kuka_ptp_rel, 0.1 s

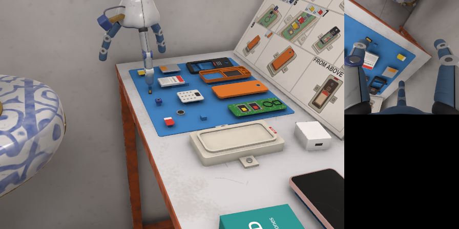R joints -18 21 2 123 12 35 -80, 411 161 44, -1 13 -99, 0 99 13, 142, tips 0 -82 147, 71 41 147, -71 41 147. Torso joints 452. Camera 228 -538 337, 30 80 -52, 93 -36 -1

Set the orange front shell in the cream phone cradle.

PTP_REL {A1 0.06, A2 0.42, A3 0.09, A4 0.16, A5 0.08, A6 -0.58, A7 -0.12}
